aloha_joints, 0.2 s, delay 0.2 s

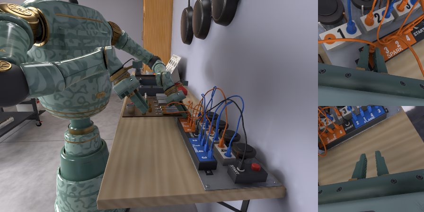R joints 64 42 -77 134 64 -106 106, 434 -119 993, 60 13 -79, 21 -98 -1, 21. L joints 53 41 -76 105 41 -70 80, 528 154 878, 63 -15 -76, -22 -98 0, 12. Torso joints 370. Base. Camera 688 -641 1214, -33 88 -34, 93 37 3
[0.925, 0.718, -1.331, 1.840, 0.712, -1.225, 1.404, 0.11, 1.109, 0.740, -1.350, 2.333, 1.115, -1.848, 1.853, 0.19, 0.370, 0.000, 0.000, 0.000]

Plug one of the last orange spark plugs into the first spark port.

[0.927, 0.709, -1.335, 1.816, 0.739, -1.226, 1.388, 0.00, 1.113, 0.738, -1.348, 2.330, 1.122, -1.849, 1.852, 0.18, 0.369, 0.000, 0.000, -0.001]
